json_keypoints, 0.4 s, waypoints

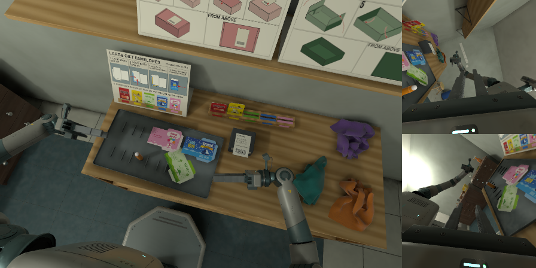R 431 -216 232, -23 97 -11, 34 -2 -94, 40. L 471 263 304, 0 -98 18, -18 18 97, 24. Base. Camera 263 -186 1131, 35 8 -93, 25 -97 1
{"right": {"points": [457.8, -331.9, 244.7, 420.4, -215.0, 259.9, 441.0, -216.4, 203.7]}, "left": {"points": [471.1, 380.7, 282.4, 467.3, 266.7, 325.5, 475.0, 258.8, 282.9]}, "base": [0.0, 0.0, 0.000]}

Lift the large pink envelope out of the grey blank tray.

{"right": {"points": [458.0, -334.5, 243.7, 420.9, -217.5, 259.2, 441.4, -218.9, 203.0]}, "left": {"points": [471.8, 378.0, 283.0, 467.8, 263.9, 326.0, 475.5, 256.1, 283.4]}, "base": [-1.4, 3.9, 0.023]}
